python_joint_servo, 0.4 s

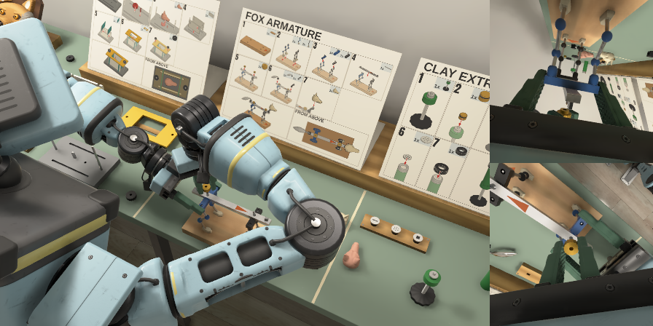R joints 126 47 -82 122 -80 99 -154, 420 -189 164, 0 0 -100, -77 64 0, 19. L joints 129 10 -115 105 -6 -4 100, 422 -187 118, 2 -91 -41, 100 2 0, 67. Torso joints 362. Base. Camera -91 -595 991, 56 33 -76, 48 -87 -3
right.servo_j([2.198, 0.822, -1.425, 2.136, -1.399, 1.720, -2.687])
right.gripper.move(0.019)
left.servo_j([2.248, 0.178, -2.006, 1.841, -0.112, -0.065, 1.750])
left.gripper.move(0.067)
torso.move(0.362)
base.move(0.000, 0.000, 0.000)

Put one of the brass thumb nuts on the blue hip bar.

right.servo_j([2.189, 0.819, -1.429, 2.131, -1.410, 1.715, -2.691])
right.gripper.move(0.000)
left.gripper.move(0.057)
